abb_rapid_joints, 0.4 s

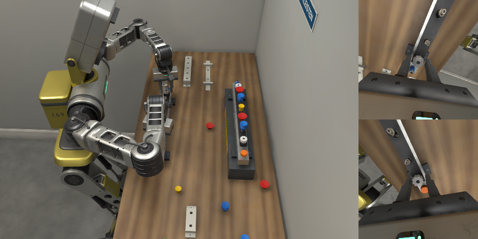R joints 103 41 -101 132 -85 81 -162, 306 -117 90, 0 0 -100, 95 -33 0, 36. L joints 82 58 -79 128 -91 96 163, 343 202 90, 0 0 -100, -100 -6 0, 36. Torso joints 387. Base. Camera 354 -1013 1113, 3 70 -71, 100 -5 -2
T_ROB_R: MoveAbsJ [103.0,40.8,-101.5,131.5,-84.5,81.3,-161.8], vmax, fine, tool0;
T_ROB_R: g_MoveTo 36.3;
T_ROB_L: MoveAbsJ [81.7,57.8,-78.8,127.8,-90.9,95.9,163.1], vmax, fine, tool0;
T_ROB_L: g_MoveTo 36.3;
Set_torso [387.0];
Set_base [0.0,0.0,0.0];

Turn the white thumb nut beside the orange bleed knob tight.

T_ROB_R: MoveAbsJ [102.9,40.9,-101.4,131.5,-84.6,81.3,-162.9], vmax, fine, tool0;
T_ROB_R: g_MoveTo 0.3;
T_ROB_L: MoveAbsJ [81.7,57.8,-78.8,127.8,-91.0,95.9,163.7], vmax, fine, tool0;
T_ROB_L: g_MoveTo 0.3;
Set_base [0.1,0.0,0.0];
